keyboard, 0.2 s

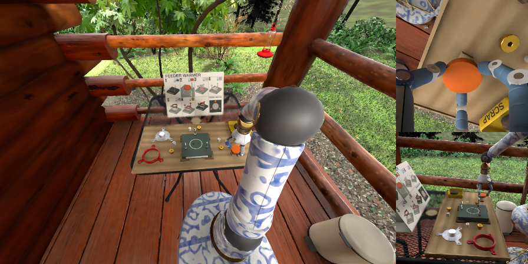R 211 587 426, 1 100 1, -8 -1 100, 51, tips 0 -33 146, 29 17 146, -29 16 146. Camera 1378, 0 73 69, 100 0 0

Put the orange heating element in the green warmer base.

> a22 r31 w5 x15
